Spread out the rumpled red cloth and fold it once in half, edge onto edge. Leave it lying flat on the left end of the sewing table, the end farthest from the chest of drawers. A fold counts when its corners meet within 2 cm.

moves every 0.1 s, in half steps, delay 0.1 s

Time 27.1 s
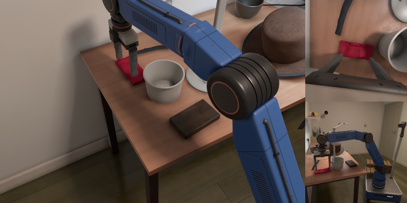C549 R472698467500600500552500415106

R494502496500500500460
R492504496500500500460
R494504494
R496500494502500500460
R500496498502500500460
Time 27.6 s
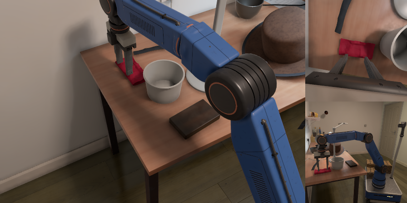C549 R470700466500600500552500415066

R502494500500500500460
R504496500500500500460
R502496498500500502460
R502494498500500502481
hold
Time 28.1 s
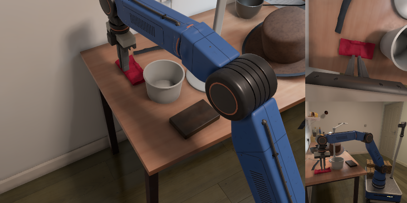C549 R470700466500600500552500415004

R502496498
R500504498
R500514496
R500520496
R498520496
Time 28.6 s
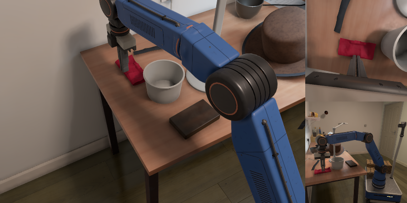C549 R470703466500600500552500415004

R498518498
R500516498
R500512498
R500506498500500500526
hold
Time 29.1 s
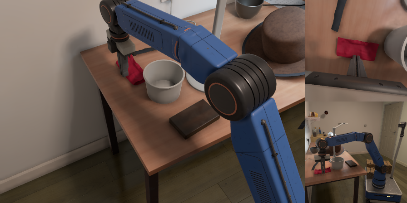C549 R469708466500600500552500415004

R502498498
hold
hold
hold
R502498498500500500530
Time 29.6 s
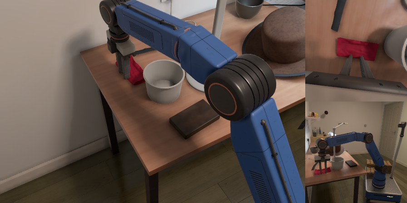C549 R469708465500600500552500415029

hold
hold
R502498500
R502498500500500500531
hold
hold
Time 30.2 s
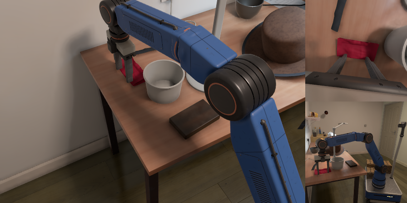C549 R469708466500600500552500415090

hold
R502498498500500500525
hold
hold
hold
R502498498500500500513
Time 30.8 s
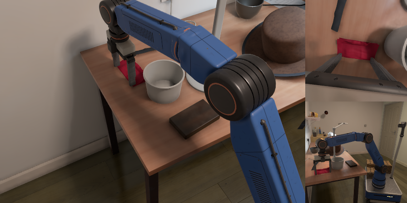C549 R469708466500600500552500415115

hold
R502496498
R502492498
R502486498
R502474500
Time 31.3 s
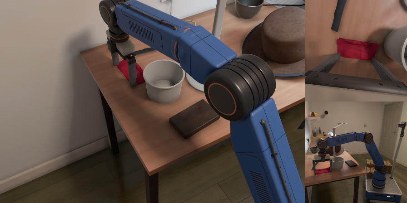C549 R470708466500600500552500415128

R504464502500500500490
R510460504500500500490
R514460505500500500478
R514468505
R512480504
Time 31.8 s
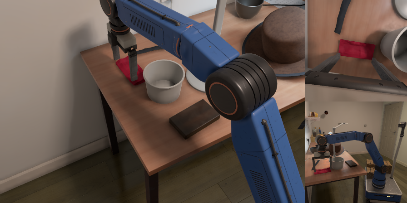C549 R471700467500600500552500415118

R508488502
hold
hold
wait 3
R512498506500500502460
R522500513500500502460
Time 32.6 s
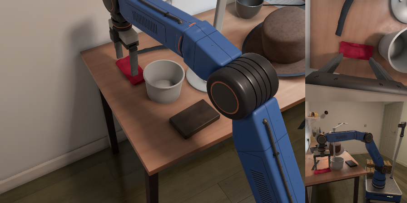C549 R473698468500600500552500415106

R533500519500500500460
R537502521
R535504519500500500460
R526504511500500500460
R516506505502500500460
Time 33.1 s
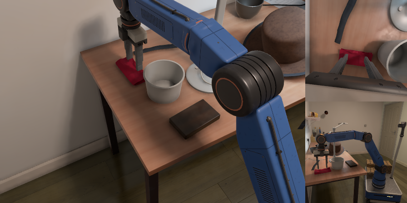C549 R481700473500600500552500415066

R510508504502500500460
R504512502500500500468
R502516500
R502520498
R502518498
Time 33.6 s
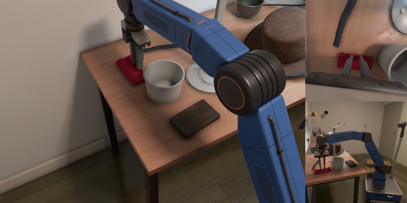C549 R482705474500600500552500415026

R502512498
R500506498500500500522
R500502500
R500500500500500500540
R500498500500500500540
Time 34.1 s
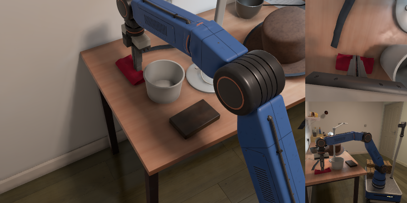C549 R482708474500600500552500415015

R500498502500500500540
R500498502
R500498502500500500540
R500498502500500500540
R500498502502500500540
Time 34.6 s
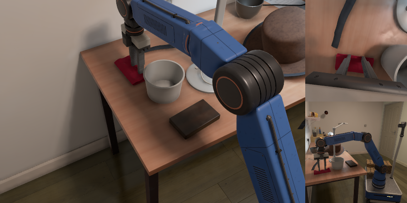C549 R482708474500600500552500415067

R498498502500500500524
R498498502500500500525
hold
hold
hold
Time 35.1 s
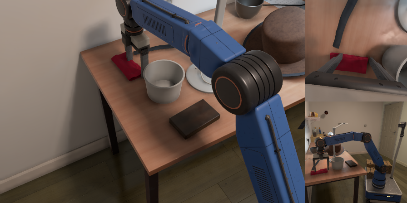C549 R481708475500600500552500415108

hold
R502492498
R502486498
R500474496
R496464494
R487460486
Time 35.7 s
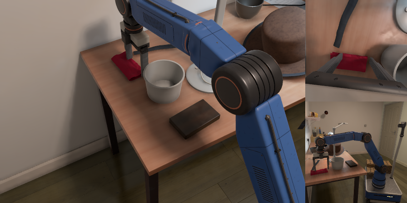C549 R481705475500600500552500415108

R481462479500500500497
R475470473
R471478471
R473486473
R481490481
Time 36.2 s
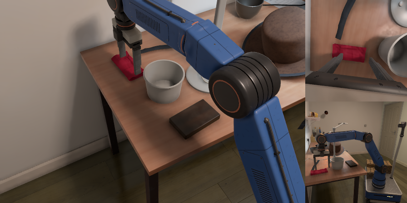C549 R474698468500600500552500415105

R492492490
R498494496
hold
hold
R500496512500502500460
R497498528500502500460
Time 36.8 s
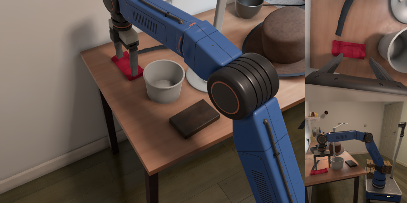C549 R473698467500600500552500415105

R496504548500500500460
R494504562
R493506574500500502460
R493506572500500502460
R494510560500500500460
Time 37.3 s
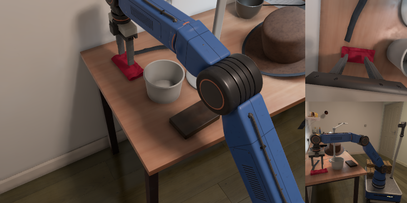C549 R471700483500600500552500415065

R496514544502500500460
R499520524502500500460
R500522508502500500483
R502522500
R502518498
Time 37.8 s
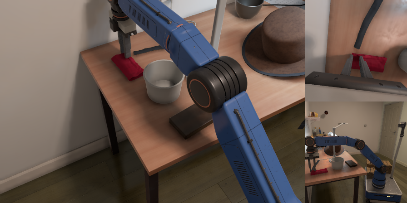C549 R470705491500600500552500415025

R500508488
R495500472500502500497
R490498452500506500500
R490498436500508500508
R495498428500510502500
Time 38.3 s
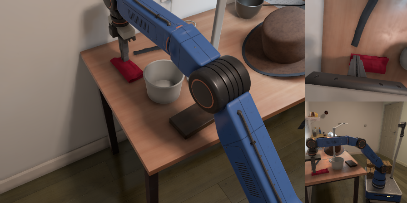C549 R468708486500600500550500414001

R501498424500508502500
R511498426498506500500
R517498427
R525498429500500500497
R531498431500500500500
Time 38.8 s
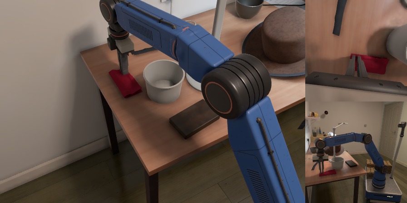C549 R470708466500600500545500411008

R536498433
R534498437
R526498449
R519496467498500500508
R509490484
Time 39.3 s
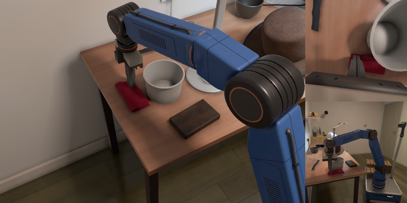C549 R478708450500600501545501411001

R504478494
R502460498
R502448498
R502456498
R500470500
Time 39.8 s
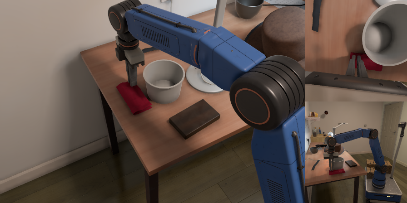C549 R478701449500600500545500411008

R500484500
hold
R502494498
hold
R502494498502500500503
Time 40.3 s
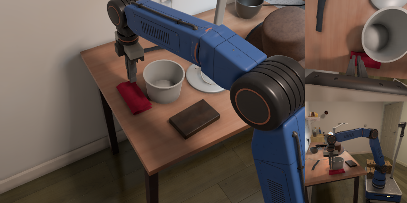C549 R478698449500600500545500411008

R500486496
R498474492500500500511
R493456484
R487438476500500500526
R481426463
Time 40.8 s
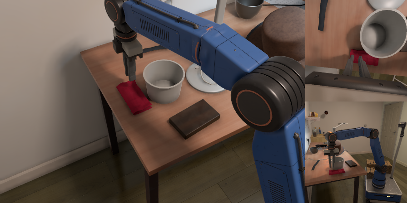C549 R476690446500600500545500411045

R476424453500500500518
R474430449
R478442455500500500507
R483458467
R491474480
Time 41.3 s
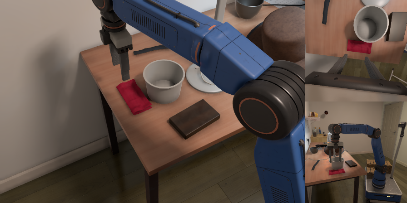C549 R471675436500600501545501411070

R498486490
R500492496
hold
hold
R502496498
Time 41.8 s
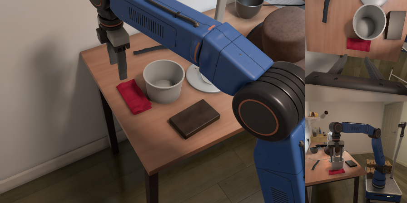C549 R470673434500600500545500411070

hold
hold
hold
hold
hold
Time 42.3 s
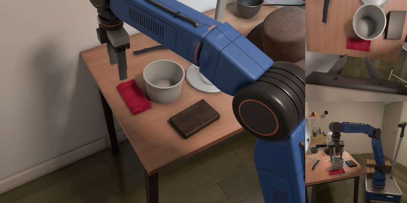C549 R470673434500600500545500411070

hold
hold
hold
hold
hold
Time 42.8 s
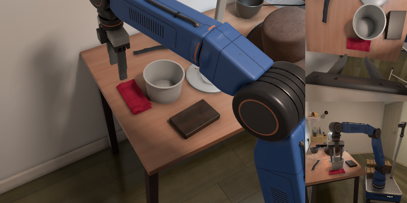C549 R470673434500600500545500411070

done
